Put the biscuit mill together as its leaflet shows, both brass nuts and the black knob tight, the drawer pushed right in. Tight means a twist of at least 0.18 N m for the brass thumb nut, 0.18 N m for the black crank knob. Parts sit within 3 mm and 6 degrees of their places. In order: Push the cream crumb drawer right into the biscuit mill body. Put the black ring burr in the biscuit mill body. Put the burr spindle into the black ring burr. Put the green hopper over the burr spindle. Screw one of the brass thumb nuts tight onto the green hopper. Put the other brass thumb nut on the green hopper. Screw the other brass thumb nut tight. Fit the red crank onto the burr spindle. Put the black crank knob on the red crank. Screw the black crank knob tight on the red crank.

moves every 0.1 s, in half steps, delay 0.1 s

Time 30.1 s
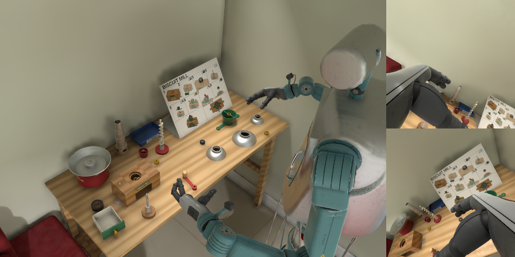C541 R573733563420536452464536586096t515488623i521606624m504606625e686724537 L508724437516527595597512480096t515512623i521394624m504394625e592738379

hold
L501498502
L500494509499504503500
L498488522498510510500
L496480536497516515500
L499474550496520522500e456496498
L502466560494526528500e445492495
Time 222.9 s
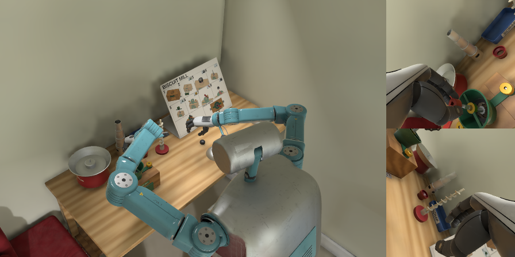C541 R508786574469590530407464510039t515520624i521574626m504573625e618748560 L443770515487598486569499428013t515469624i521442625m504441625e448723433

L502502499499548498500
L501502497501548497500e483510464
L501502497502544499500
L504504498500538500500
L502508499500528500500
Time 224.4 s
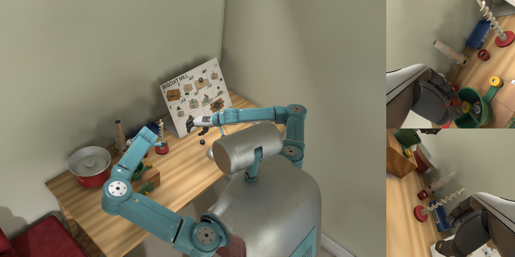C541 R508786574469590530407464510039t515520624i521574626m504573625e618748560 L443775515486598489557499418012t515469624i521443625m504441625e445726429

hold
hold
L499508498497498499500
L499506498497494499500
L498506501498484501500
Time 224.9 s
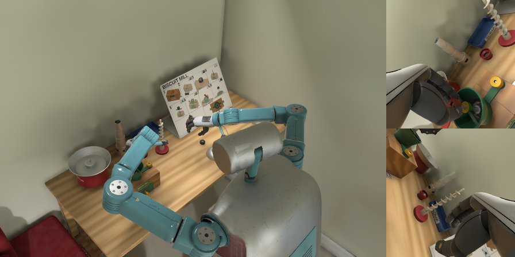C541 R508786575469590530407464510039t515520624i521574626m504573625e618748560 L443775515486598488561499421012t515469624i521442625m504441625e446726430

L498502501500472500500
L496502500500464500500
L496502500498460501500
L496502502498458501500e521492536
L496502502500456500500
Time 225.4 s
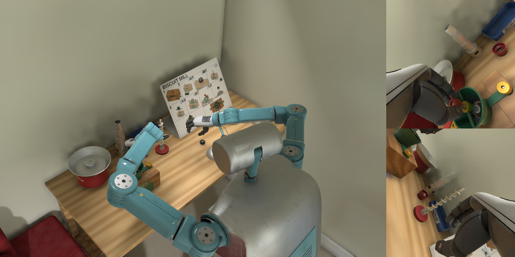C541 R508786575469590530407464510039t515520624i521574626m504573625e618748560 L443775515490598484580498440013t515469624i521442625m504441625e449726435

L496500500501456502500
L497500499499458503500
L497500499498458501500
L497500499498458501500
L497500499498458501500
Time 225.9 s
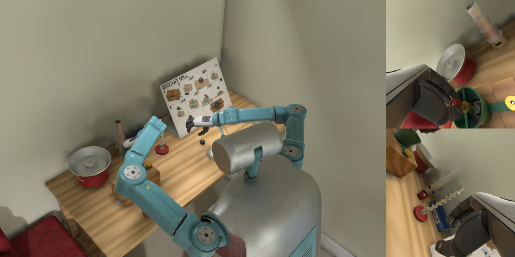C541 R508786575469590530407464510039t515520624i521574626m504573625e618748560 L443775515497598482597499476013t515469624i521442625m504441625e455725445

L497500499498458501500e529504537
L497500499500458500500t503481493
L497500499501458502500
L497502499498462501500
L497504499498468501500
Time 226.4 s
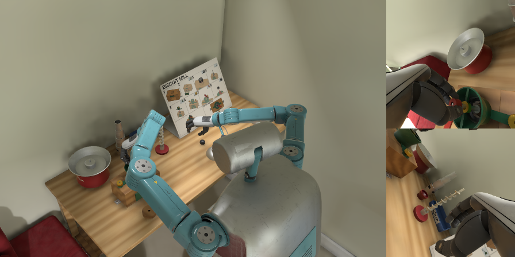C541 R508786575469590530407464510039t515520624i521574626m504573625e618748560 L442775515504598482599499515012t516469624i521442625m504441625e462727453

L497504499500478500500
L499506498500490500500
hold
hold
hold
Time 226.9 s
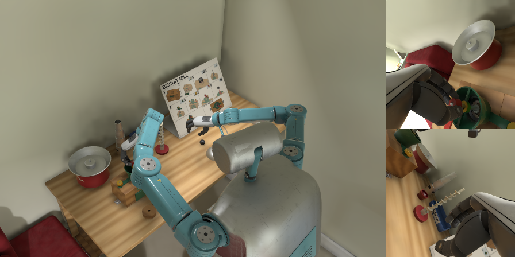C541 R508786575469590530407464510039t515520624i521574626m504573625e618748560 L442776515506598482596499528012t516469624i521442625m504441625e465729457

L498502501
L498504501500504500500
L500506500500518500500
L500506500500528500500e479488477
L500504500500532500500
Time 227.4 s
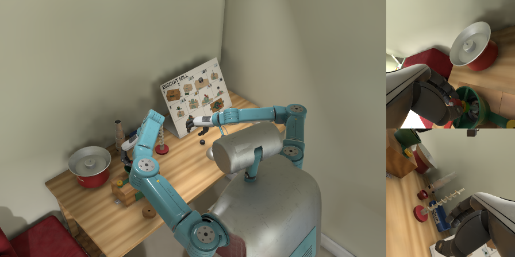C541 R508786575469590530407464510039t515520624i521574626m504573625e618748560 L442777515504598481598499519012t516469624i521442625m504441625e464729456

L502504499500528500500
L500504500500518500500t500481494
L500504500499508498500
hold
L498502501
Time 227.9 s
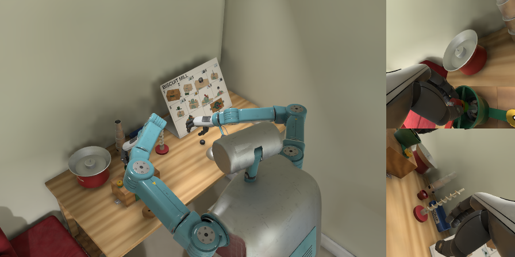C541 R508786575469590530407464510039t515520624i521574626m504573625e618748560 L443778515501598481600499502012t517469624i521442625m504441625e460728452

L498502501500500500500
hold
hold
R505504509498498496500 Lt500490497i499505498m500504498
R508508520495494491500 Lt501500500i500501500m500501500
R514518535491490482500 Lt500501500i500499500m500499500
